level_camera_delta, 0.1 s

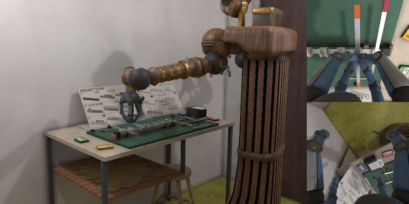R 516 255 2757, 0 100 0, -54 0 -84, 195, tips 0 -110 179, 109 0 179, 0 109 179, -109 0 179. L -135 459 1987, 0 100 0, -4 0 -100, 9, tips 0 14 178, 15 -2 178, 2 -14 178, -15 3 178. Base. Camera 573, 0 17 98, 100 0 0

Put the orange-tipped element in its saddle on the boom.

R500500500500500500500 L501503499500501500491t500495497i493502496m498508496r508497496 B500500500
